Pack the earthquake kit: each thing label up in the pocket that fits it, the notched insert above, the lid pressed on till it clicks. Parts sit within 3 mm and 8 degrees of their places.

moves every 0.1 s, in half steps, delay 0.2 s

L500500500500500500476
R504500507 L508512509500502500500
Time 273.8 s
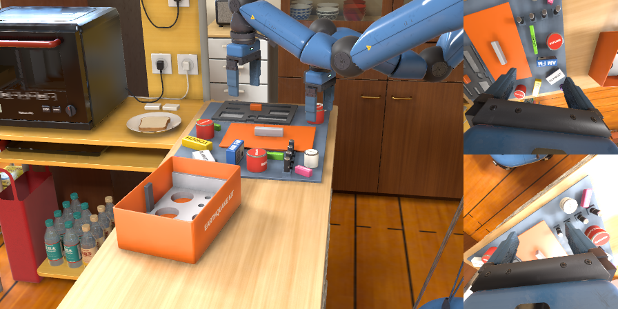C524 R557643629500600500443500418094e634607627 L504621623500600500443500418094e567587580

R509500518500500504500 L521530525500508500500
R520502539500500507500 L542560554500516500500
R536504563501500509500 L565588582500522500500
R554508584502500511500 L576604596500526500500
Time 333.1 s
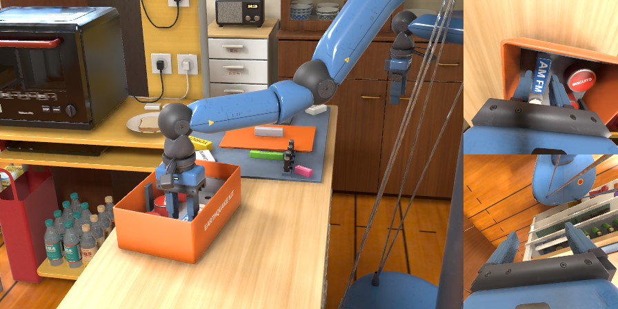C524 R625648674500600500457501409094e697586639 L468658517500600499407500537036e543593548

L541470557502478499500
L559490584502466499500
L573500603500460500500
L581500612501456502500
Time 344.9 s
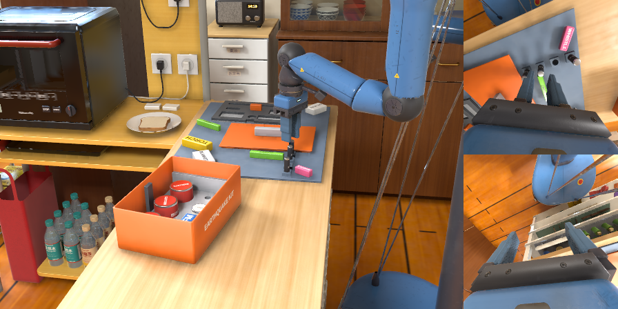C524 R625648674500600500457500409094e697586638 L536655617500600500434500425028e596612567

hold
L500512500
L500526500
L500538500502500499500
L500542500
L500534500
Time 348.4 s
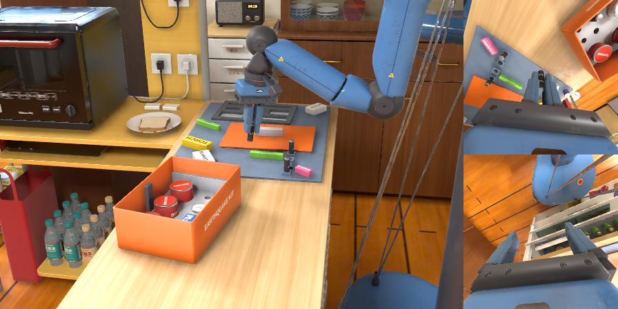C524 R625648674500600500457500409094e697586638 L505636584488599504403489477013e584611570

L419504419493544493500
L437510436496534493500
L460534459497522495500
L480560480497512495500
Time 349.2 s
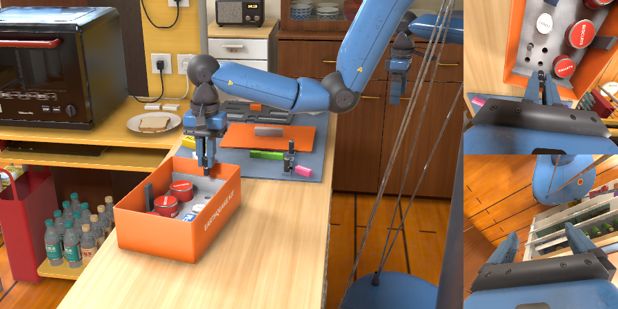C524 R625648674500600500457500409094e697586638 L480647559498600500403498524013e559605566

L500526500500500500500
hold
hold
hold
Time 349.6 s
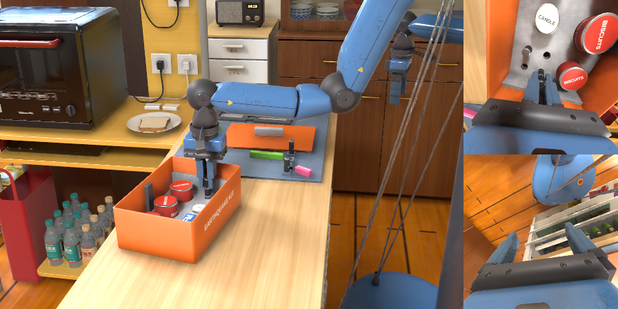C524 R625648674500600500457500409094e697586638 L480661559500600500403500524013e560605566

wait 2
L501502502502500499500
L499504503
L499506503501500497500
L501508502
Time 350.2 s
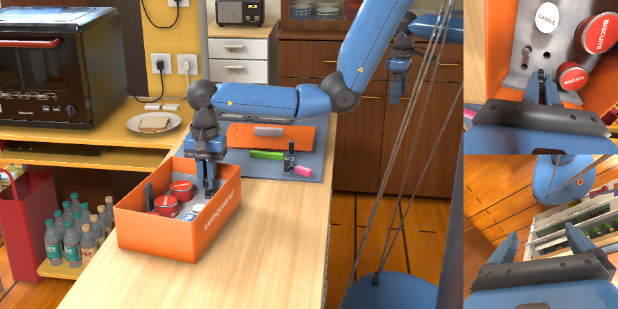C524 R625648674500600500457500409094e697586639 L480661560500600500403500524013e559605566

L500510500500500500500
L503514501
L500512500
L500510500
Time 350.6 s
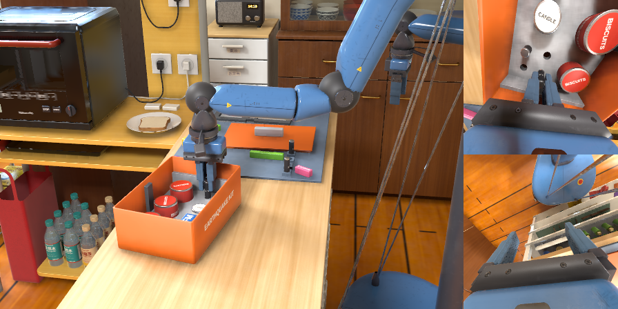C524 R625648674500600500458500409094e697586639 L480663560501600500403501524013e559605566

L500510500
L501510502
L501510502
L501508502
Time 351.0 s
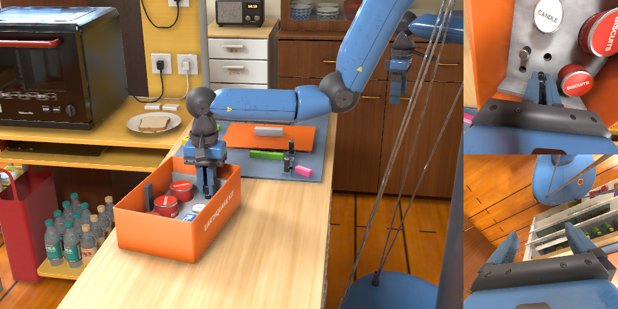C524 R625648674500600500457500409094e697586638 L480666560501600500403501524013e559605566

hold
hold
L497502499500500500500
hold
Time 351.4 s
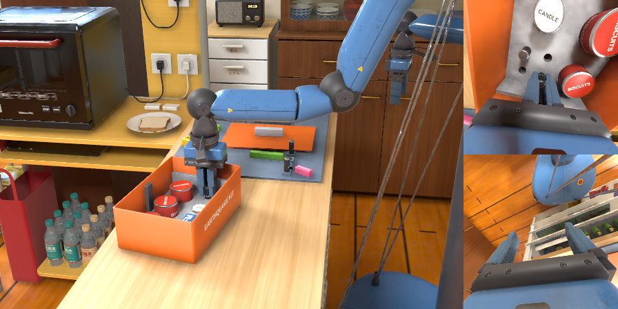C524 R625648674500600500457500409094e697586639 L480666560500600500403500524013e559605566

hold
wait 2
L500500500
hold
hold
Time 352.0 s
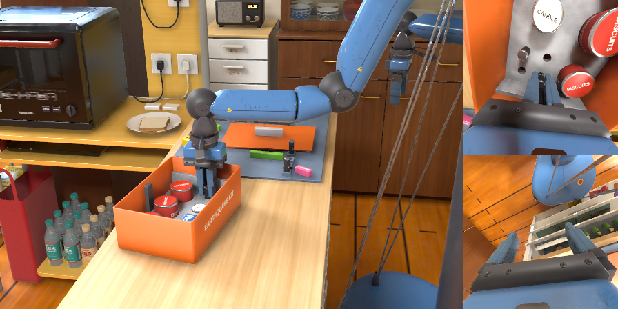C524 R625648674500600500457500409094e697586639 L479666560500600500403500524013e559605566

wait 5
L500500500500500500512
L501502502
L503506501
hold
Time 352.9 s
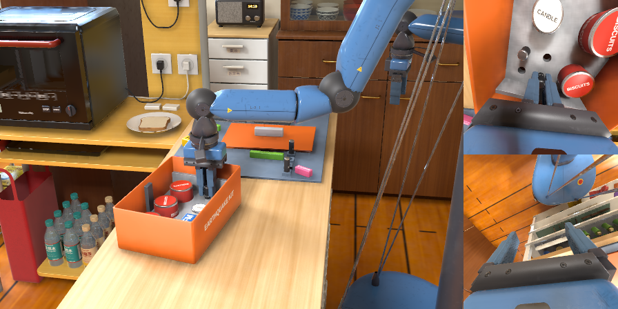C524 R625648674500600500457500409094e697586639 L479666560500600500403500524013e559605566

L500502500
hold
hold
hold
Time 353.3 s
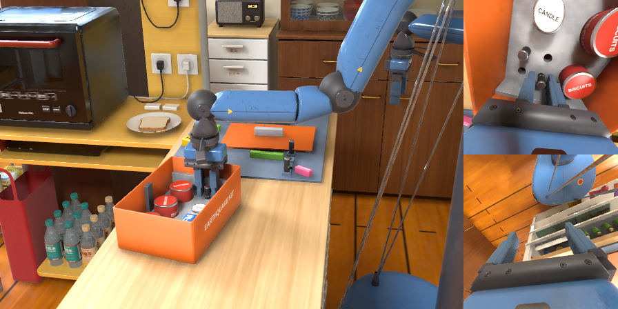C524 R625648674500600500457500409094e697586638 L480667560500600500403500524025e559605566

L500482500500500500503
L500458500
L500430500
L500410500
L502416503
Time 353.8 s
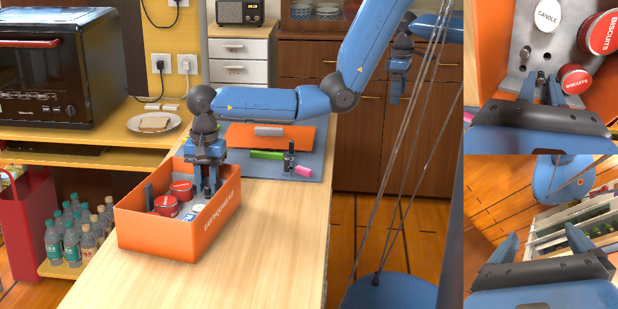C524 R625648674500600500457500409094e697586639 L480663560500600500403500524025e559605566

L508434509
L526462529500494500500
L545486552501490502500
L567498578501486502500
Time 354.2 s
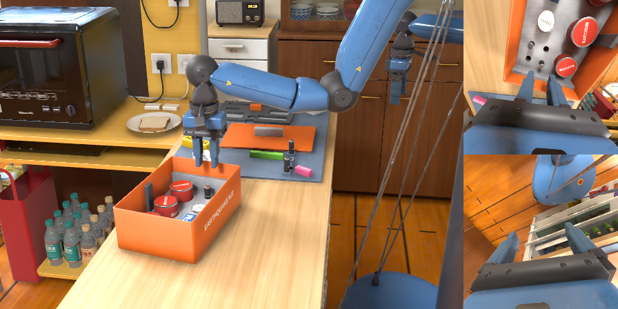C524 R625648674500600500457500409094e697586639 L480646561500600500403500524028e558605566

L583500596501482502500
L590500604502480503500
L593500607502480503500
L593504607503480501500
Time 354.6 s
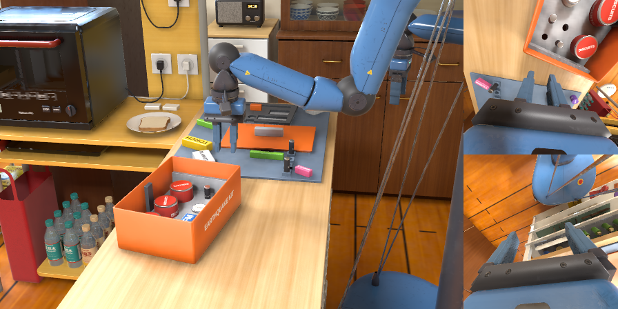C524 R625648674500600501457501409094e697586639 L491644574498600500401498515028e571609571

L591510605502480496500
L591522605501480494500
L590534606502480496500
L585542600502480496500
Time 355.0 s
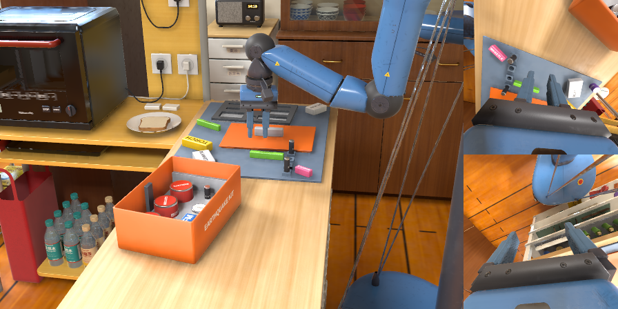C524 R625648674500600500457500409094e697586639 L515644600497600501400497498028e587611572

L576542589501482494500
L556532564501488497500
L532522539501492497500
L515512519
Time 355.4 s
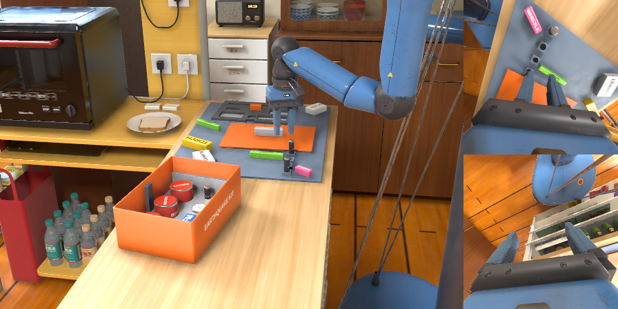C524 R625648674500600500457500409094e697586639 L533653621499600500401499483028e592612570

hold
hold
hold
hold
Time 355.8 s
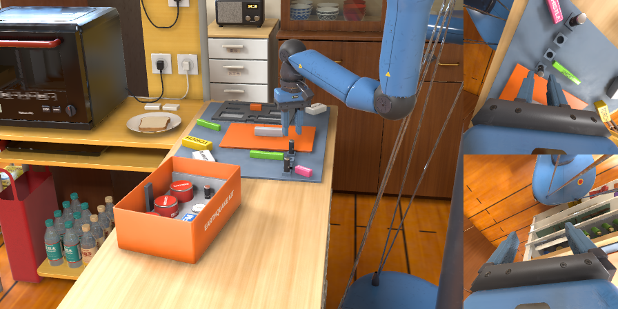C524 R625648674500600500457500409094e697586639 L538656626500600500402500480028e593612570

L501512502
L499526503
L500536500
L500540500
